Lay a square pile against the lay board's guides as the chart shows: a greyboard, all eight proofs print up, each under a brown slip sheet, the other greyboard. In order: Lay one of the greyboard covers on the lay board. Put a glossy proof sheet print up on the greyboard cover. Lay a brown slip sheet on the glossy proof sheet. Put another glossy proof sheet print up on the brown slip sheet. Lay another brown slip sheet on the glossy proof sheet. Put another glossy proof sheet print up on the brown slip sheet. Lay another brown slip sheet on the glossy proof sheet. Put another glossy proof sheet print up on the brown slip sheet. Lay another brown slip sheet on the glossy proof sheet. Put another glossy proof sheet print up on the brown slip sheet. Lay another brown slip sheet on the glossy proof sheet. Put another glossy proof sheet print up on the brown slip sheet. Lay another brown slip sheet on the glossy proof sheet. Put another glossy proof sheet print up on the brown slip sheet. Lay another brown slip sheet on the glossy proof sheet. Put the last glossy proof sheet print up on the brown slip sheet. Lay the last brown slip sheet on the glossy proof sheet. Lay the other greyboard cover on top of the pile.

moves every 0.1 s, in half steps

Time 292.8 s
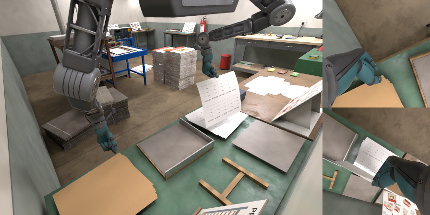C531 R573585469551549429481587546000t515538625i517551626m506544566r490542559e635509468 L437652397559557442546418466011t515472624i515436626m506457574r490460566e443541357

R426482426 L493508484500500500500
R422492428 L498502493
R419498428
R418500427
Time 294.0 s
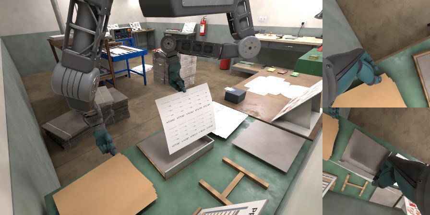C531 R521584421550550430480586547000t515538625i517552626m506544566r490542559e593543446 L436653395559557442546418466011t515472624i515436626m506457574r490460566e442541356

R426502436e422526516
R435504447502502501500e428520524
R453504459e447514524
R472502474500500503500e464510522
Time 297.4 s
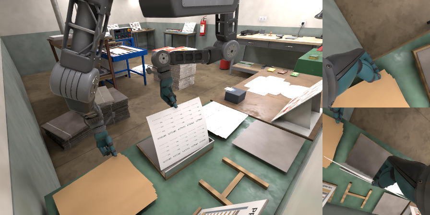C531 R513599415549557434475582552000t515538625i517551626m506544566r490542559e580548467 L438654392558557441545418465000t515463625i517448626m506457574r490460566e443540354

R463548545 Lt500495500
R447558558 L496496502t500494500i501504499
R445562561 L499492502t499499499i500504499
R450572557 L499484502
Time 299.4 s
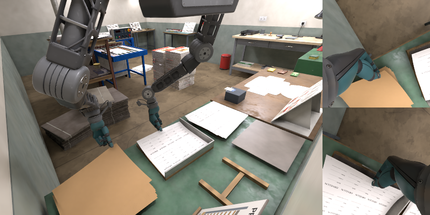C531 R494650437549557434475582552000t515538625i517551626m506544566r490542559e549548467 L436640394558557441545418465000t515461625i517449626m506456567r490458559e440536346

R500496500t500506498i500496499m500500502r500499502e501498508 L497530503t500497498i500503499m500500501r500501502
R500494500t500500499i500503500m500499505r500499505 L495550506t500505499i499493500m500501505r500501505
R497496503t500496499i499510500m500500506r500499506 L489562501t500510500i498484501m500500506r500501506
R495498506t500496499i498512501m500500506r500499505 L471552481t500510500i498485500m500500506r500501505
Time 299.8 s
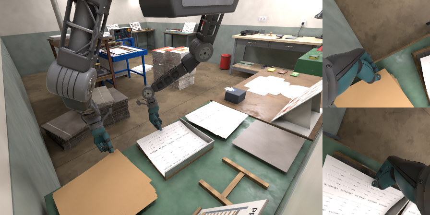C531 R494649438549557434475582552000t515536625i516556626m506544572r490541564e550547468 L434651394558556441545417465005t515468624i515439626m506456572r490459564e441539354

R490500512i499508499 L449530458i499491499m500500502
R483500517i500502499 L431512443i500498499m500500501
R481500523 L424504438
R482500524 L429500444
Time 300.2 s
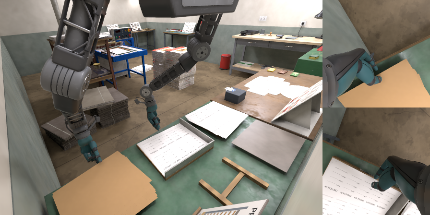C531 R491649442549557434475582552004t515533624i516560625m506544574r490540566e547547469 L420654381558556441545418466012t515472624i515434625m506456574r490460566e437538355

R485500521e480492515 L439500455
R489498517e485494519 L456500469
R493500512e491496514 L471500481
Re495498506 L485500490
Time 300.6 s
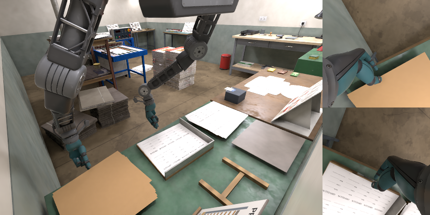C531 R489649445549557434475582552004t515533624i516560625m506544574r490540566e543545472 L411654375557556441545418465012t515472624i515434625m506456574r490460566e434537355

R499500502
hold
hold
hold
R508496491506500505500t500505500i500496500
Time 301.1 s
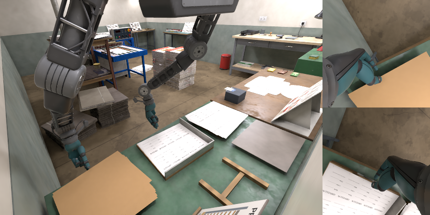C531 R488649445549557434475582552004t515533624i516560625m506544574r490540566e543545472 L411654375557556441545418465012t515472624i515434625m506456574r490460566e434537356

R517492480514500509500
R531488466518500512500t500505500i500496500
R534486456523498516500t500504500i501496500
R540492448523496519500t500504500i501496500
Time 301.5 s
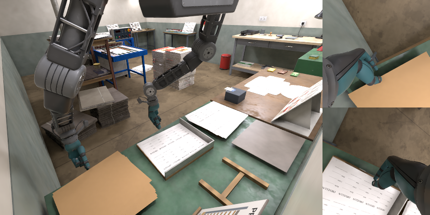C531 R493647439544569443468572562000t515539624i516556625m506544574r490540566e556548472 L411654375557556441545418465012t515472624i515434625m506456574r490460566e434537356

R544498443523496522500t500504500i501496500
R544502443519492524500t500502500i500498500
R543508445517490524500t500506498i500494498m500500498r500500498e548500485
R533514457512490517500t501507498i501494498m500500497r500500497
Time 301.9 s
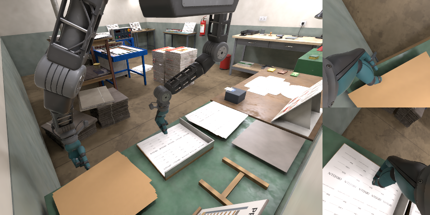C531 R502648428533584456453555569000t515541625i516553626m506544574r490540565e569549469 L411654375557556441545418466012t515472624i515434625m506456574r490460566e434537356

R521518471507494511500t501505498i501495498m500500497r500500497
R509524486503496505500i501496499m500500497r500500497
R503526497m500500497r500501498
R499516502t500505499r500501498
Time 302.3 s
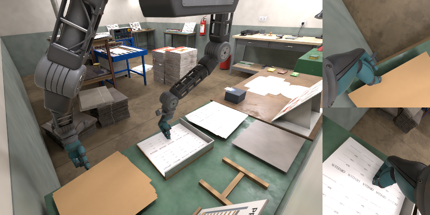C531 R505653424531587461447550569000t515542624i517553626m506544570r490540562e570549466 L411654375557556441545418465012t515472624i515434625m506456574r490460566e434536356

R500506500
R504504501t500507498i500496499m500500499
R509504502t501508497m500500498r500501499
R512504505
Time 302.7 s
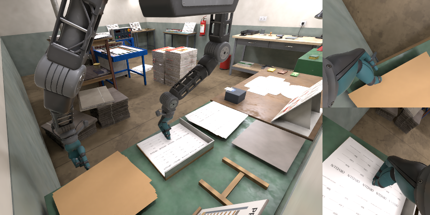C531 R505653424530587460447550569000t515540625i517551625m506544568r490541560e570549466 L410654375557556441545418465012t515472624i515434625m506456574r490460566e434536356

R515504507i501496498r500500499
R512504507r500500499
R511504506
hold
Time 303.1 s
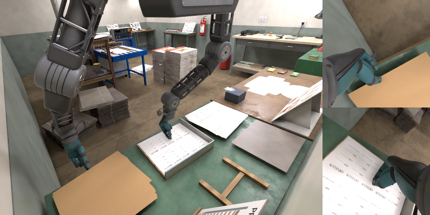C531 R507653425530587460447550569000t515540624i517551625m506544567r490542559e571549467 L411654375557556441545418465012t515472624i515434625m506456574r490460566e434536356

Rt501508498
R506496502
R506488502m500500499
R503476503
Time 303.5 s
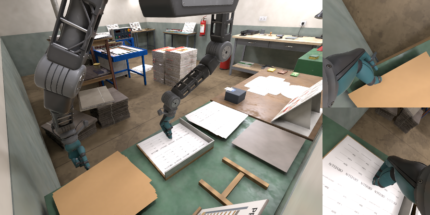C531 R508652426530587460447550569000t515542625i517552625m506544567r490542559e573549467 L411654375557556441545418465012t515472624i515434625m506456574r490460566e434536356

R497470500
R491476508498504496500
R479486519495506491500
R461494535490508484500t500505499i500495499m500500501e458502517
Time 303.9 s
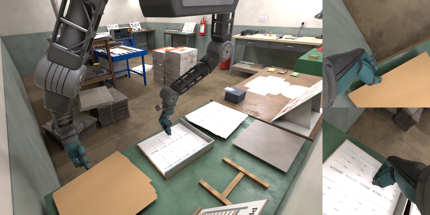C531 R506647427532585458451553569000t515542624i517553625m506544566r490542559e573548469 L411654375557556441545418465012t515472624i515434625m506456574r490460566e434536356

R449500546484510479500t500505498i500496499r500500501
R444500552479510478500m500500502
R450502552478506477500
R456508550477502478500t501504498
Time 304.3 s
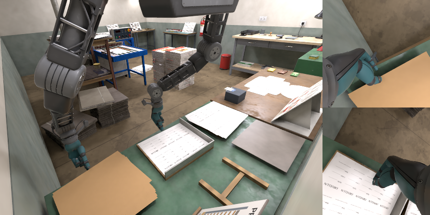C531 R495647437542572445465569564000t514542624i516553626m506544568r490542560e559548472 L411654375557556441545418465012t515472624i515434625m506456574r490460566e434537356

R462512546477502481500r500499501
R471512535480502486500i501496499
R480510525485500490500i501497499
R491506514491500495500
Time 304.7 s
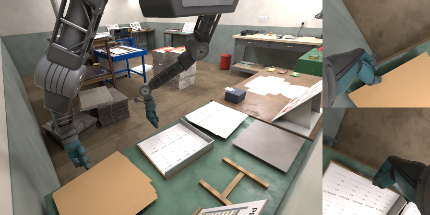C531 R489649444549558435475581552000t515541624i517553626m506544568r490541561e544546472 L411654375557556441545418465012t515472624i515434625m506456574r490460566e434537356

hold
hold
hold
hold
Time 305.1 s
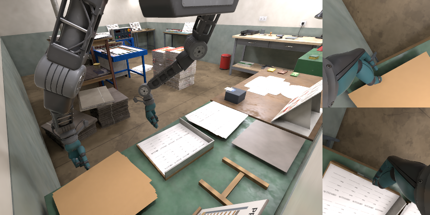C531 R488649445549556434475582551000t515541624i517553626m506544568r490541561e543545472 L411654375557556441545418465012t515472624i515434625m506456574r490460566e434537356

R510500510t500503499i500498499m500500501 L511500483501498498500t500494500i500504500
R522500523500498500500t500497500i499503500m500500503r500500502 L521500471501494498500
R539502540t500490500i499509500m500500505r500499505 L518500476i500504500
R552500556500498500500t500489500i499510500m500500505 Lt500496500i500504500
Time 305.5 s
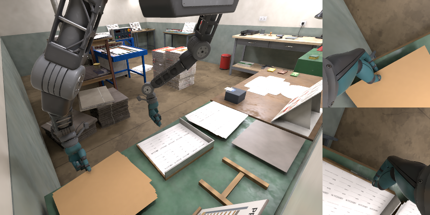C531 R494649451550557434475582551000t515536624i516558625m506544572r490540564e548546475 L414654371559556442546418466004t515467624i515439625m506456574r490460566e435536351

R569500570500496500500m500500502e566500546 Lt500496500i500504500
R581502572m500500501r500500501e570494550 Lt500496500i500504500
R586506571500498500500t500499500e571492543 L503500500t500496500i500504500
R586510568500498500500e569490536 Lt500496500i500504500
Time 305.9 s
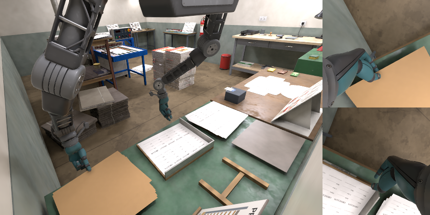C531 R512650467551557436473582551008t515530624i516563625m506544574r490540566e563545485 L414654371559556443546418466000t515462624i516443625m506456574r490460566e435535352

R589512565t500501500 Lt500496500i501505500
R591512562500498500500 L500498500t500495500i501505500
R586510553 L501486498t500493499i501506499
R576508540 L503472497t500492499i501507498e490480468
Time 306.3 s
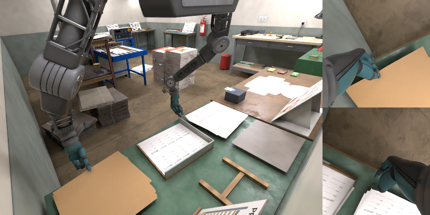C531 R530652480552557436473582551008t515531624i516563625m506544574r490540566e577542491 L414652371559556442546418466000t515460625i516446626m506456574r490460566e435535350

R555506525 L502450494i501507498
R535504514 L504432493t501494498i501506498
R517502504 L509414486t501492497i502510497m500500497r500500497
R507500501 L517402480498500499500
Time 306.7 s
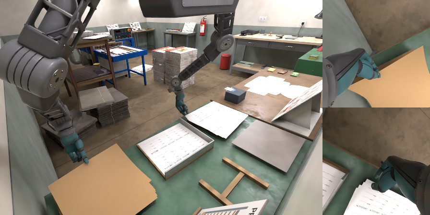C531 R537653482552557436473582551008t515531624i516563625m506544574r490540566e583540493 L416636369559557443546418466000t515460625i517446626m506456572r490460564e432526337

L526396472497500497500i501509497m500500497r500500497
L532400464494500495500m500500497r500500497
L541406456492498494500m500500497r500500497
R499500502 L548414451494498492500m500500497
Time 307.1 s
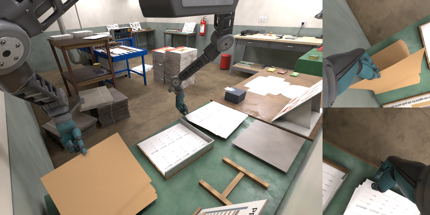C531 R537653482552557436473582551008t515531624i516563625m506544574r490540566e583540493 L424615362560553441544416469000t515460625i516447626m506456568r490460561e427507323

L556424448494500492500m500500497r500499498
L559434447492500494500e451390491
L553446464r500499499e431392521
L544458484497502497500e416406555
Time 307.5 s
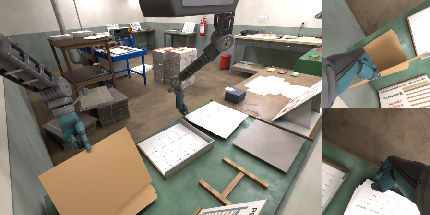C531 R537653482552557436473582551008t515531624i516563625m506544574r490540566e583540493 L436601353562549439541413472000t515460625i516446626m506456566r490459559e417484321

L542464496e410416587
L549460507500504497500e436440572
L569456526498508496500e492492509
L584462546498512499500e546548450
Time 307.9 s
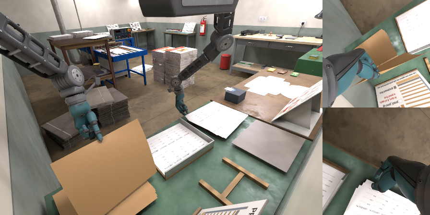C531 R537653483552557436473582551008t515531624i516563625m506544574r490540566e583540493 L448592356560548435538412471000t515460625i516446626m506456566r490459559e405473332

L587476561500512500500e577598431
L585490573500510500500e588626443
L585496576500508500500
L587500574500508500500
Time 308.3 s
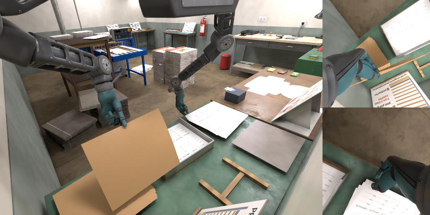C531 R537653483552557436473582551008t515531624i516563625m506544574r490540566e583540493 L467590372555548432537413468000t515460625i516446626m506456566r490459559e422497321

R500500500 L585502576502508501500
L585504576502506501500
L584504574502504501500
L582506573503504500500
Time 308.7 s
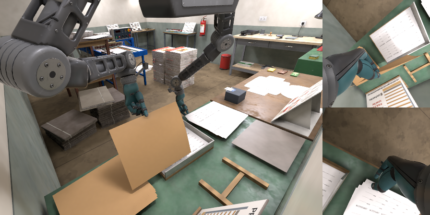C531 R537653483552557436473582551008t515531624i516563625m506544574r490540566e583540493 L485591388551550430536414465000t515460625i516446626m506456566r490459559e439522327

L584508574503504500500
L579510570502502501500
L572510567503502503500
L558510556
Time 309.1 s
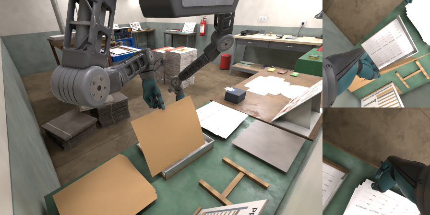C531 R537653483552557436473582551008t515531624i516563625m506544574r490540566e583540493 L501593403549551430536415463000t515460625i516446626m506456566r490459559e453538341

L541508539
L523506522502500501500
L509502508
hold
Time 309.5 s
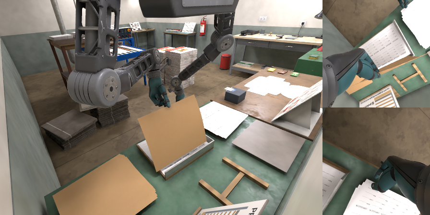C531 R537653483552557436473582551008t515531624i516563625m506544574r490540566e583540493 L505594408549552430537415462000t515460625i516446626m506456566r490459559e458542347

L500500500
hold
hold
hold
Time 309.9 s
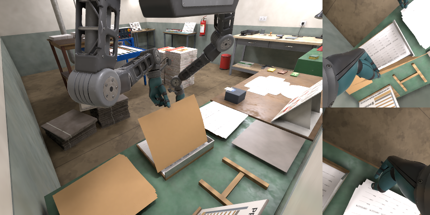C531 R537653483552557436473582551008t515531624i516563625m506544574r490540566e583540493 L506594408549552430537415462000t515460625i516446626m506456566r490459559e458542347

hold
hold
hold
hold
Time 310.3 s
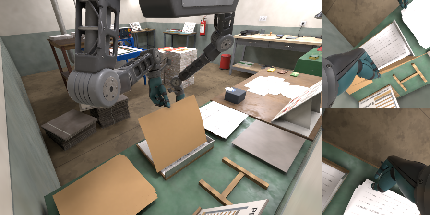C531 R537653483552557436473582551008t515531624i516563625m506544574r490540566e583540493 L505594408549552430537415462000t515460625i516446626m506456566r490459559e458542347

hold
hold
hold
hold
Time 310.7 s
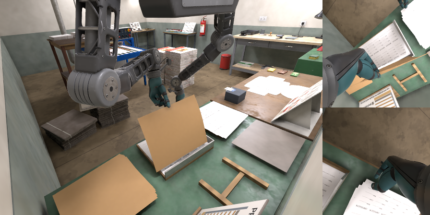C531 R537653483552557436473582551008t515531624i516563625m506544574r490540566e583540493 L505594408549552430537415462000t515460625i516446626m506456566r490459559e458542347

hold
hold
hold
hold
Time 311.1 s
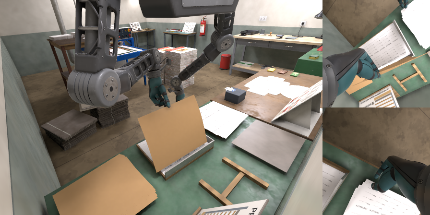C531 R537653483552557436473582551008t515531624i516563625m506544574r490540566e583540493 L505594408549552430537415462000t515460625i516446626m506456566r490459559e458542347

hold
hold
hold
hold
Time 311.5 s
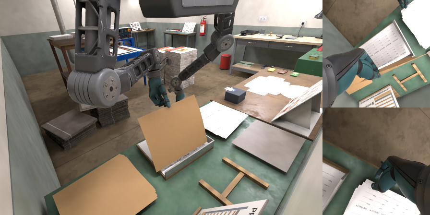C531 R537653483552557436473582551008t515531624i516563625m506544574r490540566e583540493 L505594408549552430537415462000t515460625i516446626m506456566r490459559e458542347

hold
hold
hold
hold
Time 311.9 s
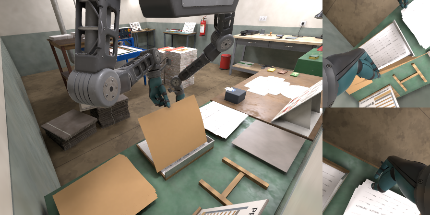C531 R537653483552557436473582551008t515531624i516563625m506544574r490540566e583540493 L505594408549552430537415462000t515460625i516446626m506456566r490459559e458542347

hold
hold
hold
hold
hold
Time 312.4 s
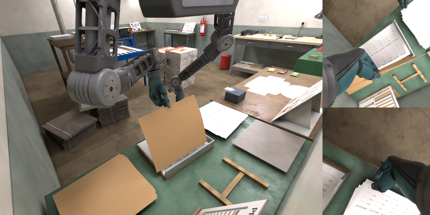C531 R537653483552557436473582551008t515531624i516563625m506544574r490540566e583540493 L505594408549552430537415462000t515460625i516446626m506456566r490459559e458542347

R505500494i500499500 L510508503503500503500
R509500489t500503500i500496500 L521516507507500504500
R509500492 L530516511507500504500
Ri500496500 L532512518
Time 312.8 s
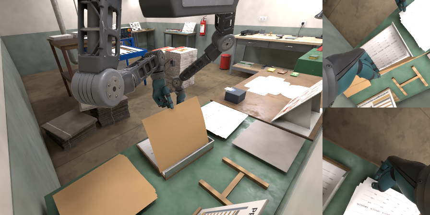C531 R539653481552557436473582551003t515533624i516560626m506544574r490540566e584540493 L510597409547556432539418459000t515460625i516446626m506456566r490459559e460542348

R500500500t500503500i500496500 L528514520
Ri500496500 L516520521
Rt500503500i500496500 L488534534
Rt500503501i501496500 L461548551
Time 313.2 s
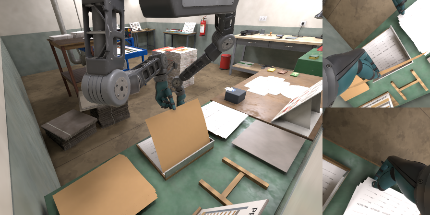C531 R539653481552557436473582551000t515536624i516555626m506544574r490540566e584540492 L511603416547556432539418459000t515460625i516446626m506456566r490459559e463545353

R497498503t500503501i501495500 L448556560
R499492502t500504500i501495499 L448562563
R499482502t500506500i500495499 L454572558
R500474500t500507500i500495499 L460580552
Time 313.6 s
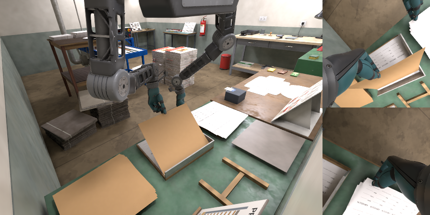C531 R538650481552557436473582551000t515539625i516553626m506544574r490540566e585540493 L500618428547556432538417459000t515460625i516446626m506456566r490459559e461548365

R504464498t500508499i501494498 L467588543
R505458494498500499500i500496499 L474592535
R505458497t500509497i501492498m500500499r500500499 L482592524
R503464497t501510496i502491497m500500497r500500497 L488586518503498500500
